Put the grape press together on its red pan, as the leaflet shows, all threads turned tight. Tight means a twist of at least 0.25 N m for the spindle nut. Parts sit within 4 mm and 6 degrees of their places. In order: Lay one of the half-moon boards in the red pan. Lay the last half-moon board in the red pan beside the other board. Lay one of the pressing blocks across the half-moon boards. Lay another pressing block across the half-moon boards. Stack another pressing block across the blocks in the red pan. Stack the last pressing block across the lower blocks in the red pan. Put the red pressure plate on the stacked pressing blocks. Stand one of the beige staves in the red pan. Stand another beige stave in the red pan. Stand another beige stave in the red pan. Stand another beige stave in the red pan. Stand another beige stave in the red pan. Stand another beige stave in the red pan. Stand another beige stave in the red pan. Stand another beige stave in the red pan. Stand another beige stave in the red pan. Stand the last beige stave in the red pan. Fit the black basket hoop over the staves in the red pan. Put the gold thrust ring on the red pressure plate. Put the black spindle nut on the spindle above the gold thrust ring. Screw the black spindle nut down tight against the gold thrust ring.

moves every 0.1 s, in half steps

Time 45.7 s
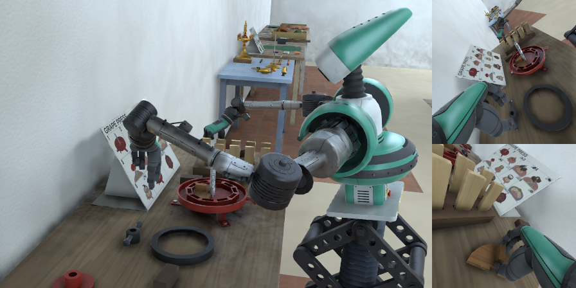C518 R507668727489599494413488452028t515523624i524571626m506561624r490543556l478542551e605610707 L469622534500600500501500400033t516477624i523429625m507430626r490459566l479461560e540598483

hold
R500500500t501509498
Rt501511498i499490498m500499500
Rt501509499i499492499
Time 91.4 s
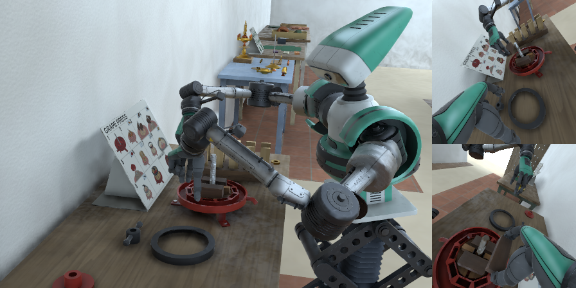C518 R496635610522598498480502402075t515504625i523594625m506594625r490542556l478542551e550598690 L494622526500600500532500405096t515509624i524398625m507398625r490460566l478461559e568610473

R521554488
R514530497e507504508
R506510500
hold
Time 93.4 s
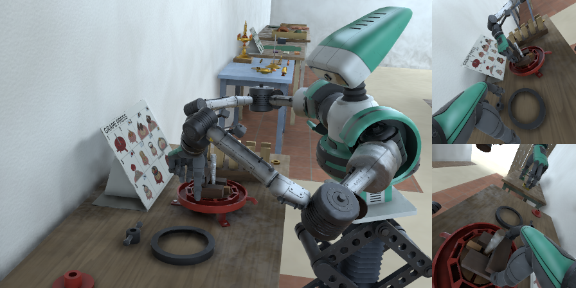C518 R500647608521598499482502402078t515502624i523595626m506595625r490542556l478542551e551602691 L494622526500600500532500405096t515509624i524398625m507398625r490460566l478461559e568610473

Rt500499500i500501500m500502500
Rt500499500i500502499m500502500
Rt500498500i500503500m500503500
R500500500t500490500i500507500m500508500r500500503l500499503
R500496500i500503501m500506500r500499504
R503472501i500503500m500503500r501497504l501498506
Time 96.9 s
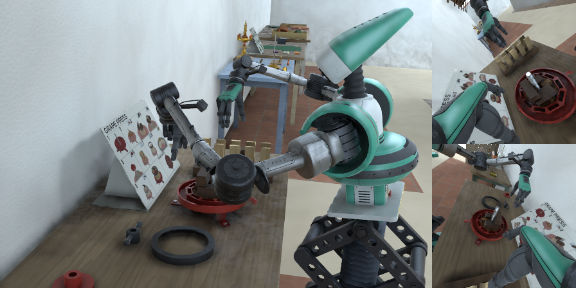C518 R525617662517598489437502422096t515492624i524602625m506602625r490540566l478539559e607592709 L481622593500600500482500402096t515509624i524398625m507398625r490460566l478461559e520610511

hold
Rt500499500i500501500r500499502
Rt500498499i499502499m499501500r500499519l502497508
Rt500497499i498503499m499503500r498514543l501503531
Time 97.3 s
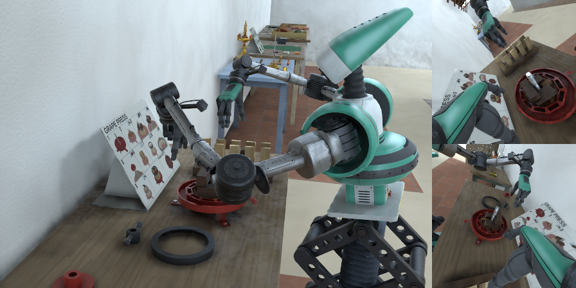C518 R525617662517598489437502422096t515490624i523602626m506603625r490538571l479538561e607592709 L481622593500600500483500402096t515509624i524398625m507398625r490460566l478461559e520610511

Rm498504500r497551552l496530547
Rr497564534l489558536
Rt500499500i499502499r500544512l492557512
Rr501519499l499533496
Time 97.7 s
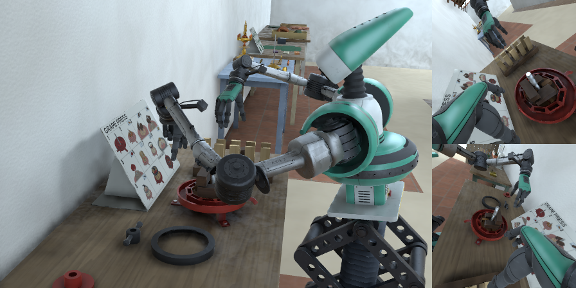C518 R525617662517598489437502422096t515488623i521605625m504606625r487597623l470590609e607592709 L481622593500600500483500402096t515509624i524398625m507398625r490460566l478461559e520610511

Rr500509499l502511495
R503502508i500502499m500499500l501507497 L499498492
R506508530503504503500l501506497 L496496465500496500500
R514518557505506507500l500504498 L491496433500492500500
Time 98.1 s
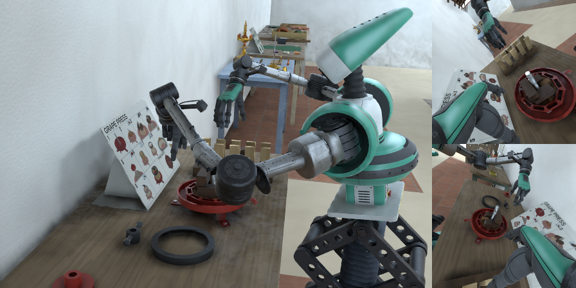C518 R526618665516598489436502423096t515488623i521601626m504606625r487606622l472602603e609592710 L480622590500600500484500401096t515509624i524398625m507398625r490460566l478461559e521610509

R522528584508508510500 L487494400500488500500
R524534602511510513500 L484494380500488500500
R525538610511512513500 L483494370499486498500
R526540614511512513500e567502508 L484496372499486498500
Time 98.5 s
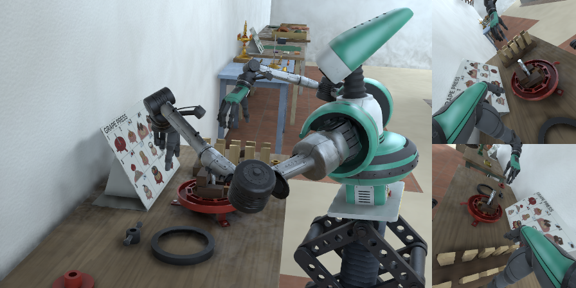C518 R530625685507600495431501428096t515488623i521601626m504606625r487606622l472604603e622595713 L477621566500600500493500400096t515509624i524398625m507398625r490460566l478461559e530606493

R527542616513512512500 L483498383499486498500
R526542614515512512500 L487502398497488499500
R526548612514512510500 L489508423497492499500
R523552611512512510500 L494510447500494500500
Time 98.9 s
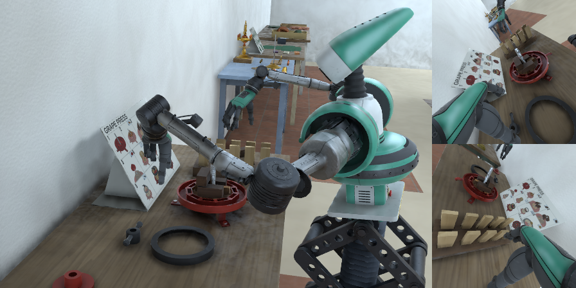C518 R536635709499600504425502434096t515488623i521601626m504606625r487606622l472604603e634596713 L474621545500600500501500400096t515509624i524398625m507398625r490460566l478461559e539601483

R524560608512512510500 L497506474
R523566598512510510500
R518570581512508509500
R513568559508506505500
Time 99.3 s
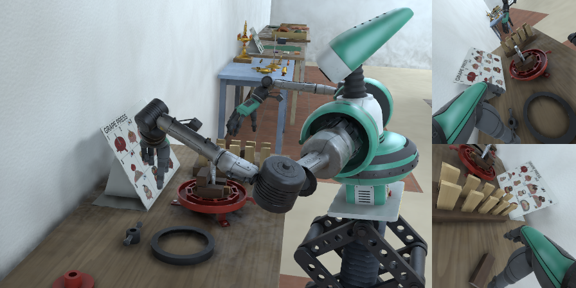C518 R540648730492599512420501440096t515488623i521601626m504606625r487606622l472604603e639598713 L474622541500600500503500400096t515509624i524398625m507398625r490460566l478461559e541599481

R508562535505504502500
R504548516503502501500
R502526506 L500500500
hold
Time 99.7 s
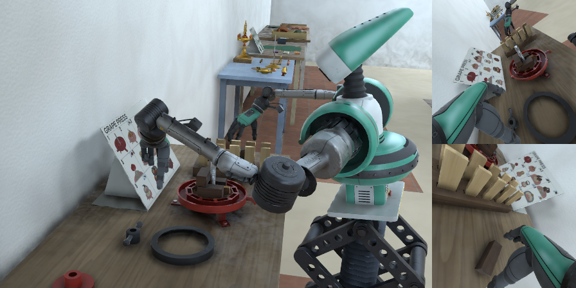C518 R542659735492599514419502442096t515488623i521601626m504606625r487606622l472604603e639600713 L474622541500600500503500400096t515509624i524398625m507398625r490460566l478461559e541599481

hold
hold
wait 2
L501500502
R502498499
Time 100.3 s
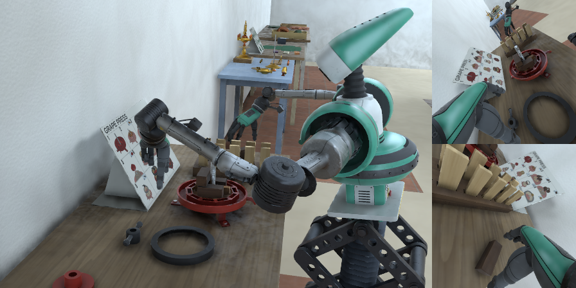C518 R542659735492599515419502442096t515488623i521601626m504606625r487606622l472604603e639600713 L474622542500600500503500400096t515509624i524398625m507398625r490460566l478461559e541599481

hold
L500500500
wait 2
R500512500
R499528498500502500500
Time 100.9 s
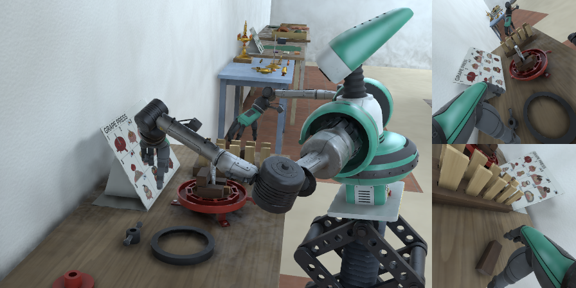C518 R542659735491599515419502442096t515488623i521601626m504606625r487606622l472604603e639600713 L474623542500600500503500400096t515509624i524398625m507398625r490460566l478461559e541599481

R499538496e496502501
R499538498 Le498498501
R500532500
R502524499
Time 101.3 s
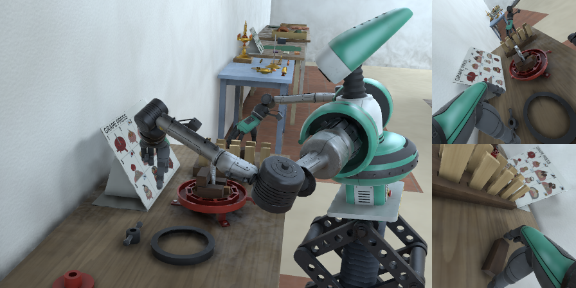C518 R542667735492599515418502442096t515488623i521601626m504606625r487606622l472604603e638601713 L473622542500600500503500400096t515509624i524398625m507398625r490460566l478461559e541599481

R502518499
L500500500
hold
Ri501505498
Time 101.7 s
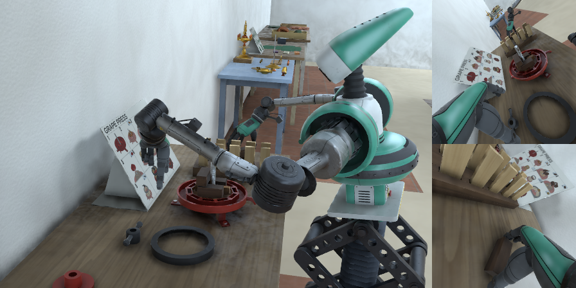C518 R542669735492599515418502442096t515488623i521601626m504606625r487606622l472604603e638602713 L473623542500600500503500400096t515509624i524398625m507398625r490460566l478461559e541599481

Rt500505501i500502499m500499500l500499500
Rt500511501i500496500m500493500r500494499l500495503
Rt500515501i500491500m500488500r500489499l500493504
Rt500513500m500488500r500489500
Rt500498500i500505499m500488500r500488500l501493503
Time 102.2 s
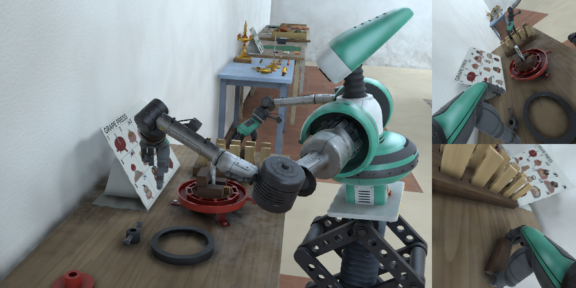C518 R542669735492599515418502442078t515501624i521593626m504594625r487596621l472597606e638602713 L474623542500600500503500400096t515509624i524398625m507398625r490460566l478461559e541599481

Rt500502500i500504499m500501500r500496500l500496502
Rt500512501i500499500m500499500
Rt501524500i500490501
Rt501525500i500492501m500496500
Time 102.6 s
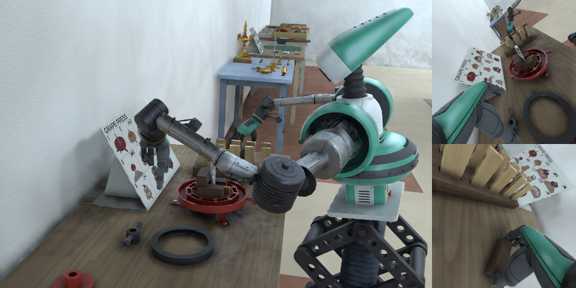C518 R542669735492599515418502442079t514501624i521597627m504593625r487592621l472593608e638602713 L474623542500600500503500400096t515509624i524398625m507398625r490460566l478461559e541599481

Ri500492501
Ri499492501
Ri499491501
Rt502523499i499491500
R499498498
R499476496
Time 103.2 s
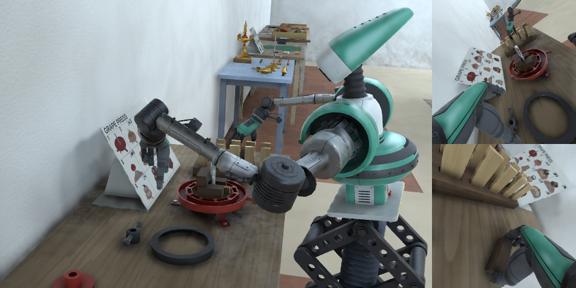C518 R542669735492599515418502442076t515504625i520595626m504595625r487592621l472593608e638601713 L474623542500600500503500400096t515509624i524398625m507398625r490460566l478461559e541599481

R500444494t502519500m500492500
R498416482501498502500
R498400465500494500500
R493398441500490500500t500518499m500491500
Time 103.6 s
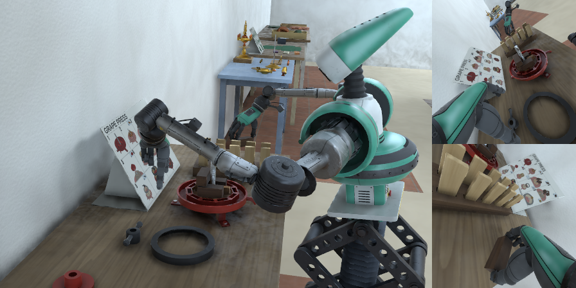C518 R541657732491598515419501441075t516505625i520596626m504596625r487592621l472593608e641598713 L474623542500600500503500400096t515509624i524398625m507398625r490460566l478461559e541599481

R490406421500486500500
R489420404499484498500
R489432393497482499500
R488444390498480501500t498518499i501492502
